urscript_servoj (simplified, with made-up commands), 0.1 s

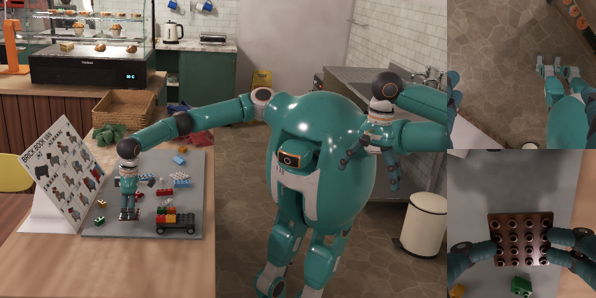R joints 71 48 -49 59 72 -92 -28, 591 -321 54, 1 0 -100, 65 76 1, 48, tips 0 -33 131, 12 32 132, -12 32 132. L joints 105 101 -59 124 -54 107 -36, 286 319 340, 0 0 -100, 0 -100 0, 126, tips 0 75 145, 12 -74 147, -12 -74 147. Torso joints 481. Base. Camera 1262 703 807, -68 -62 -39, -69 72 5
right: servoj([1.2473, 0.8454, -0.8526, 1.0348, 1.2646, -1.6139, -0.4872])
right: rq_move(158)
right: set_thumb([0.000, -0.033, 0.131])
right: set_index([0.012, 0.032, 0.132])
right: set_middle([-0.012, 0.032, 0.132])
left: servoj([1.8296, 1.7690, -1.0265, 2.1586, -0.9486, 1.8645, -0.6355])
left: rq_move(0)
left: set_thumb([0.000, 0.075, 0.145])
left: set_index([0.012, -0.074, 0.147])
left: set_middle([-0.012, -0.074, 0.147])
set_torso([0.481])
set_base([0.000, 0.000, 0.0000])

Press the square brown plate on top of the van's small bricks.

right: servoj([1.2466, 0.8944, -0.8293, 1.2218, 1.3034, -1.6877, -0.3433])
right: rq_move(188)
right: set_thumb([0.000, -0.028, 0.129])
right: set_index([0.012, 0.028, 0.131])
right: set_middle([-0.012, 0.028, 0.131])
left: servoj([1.8281, 1.7682, -1.0276, 2.1583, -0.9496, 1.8636, -0.6362])
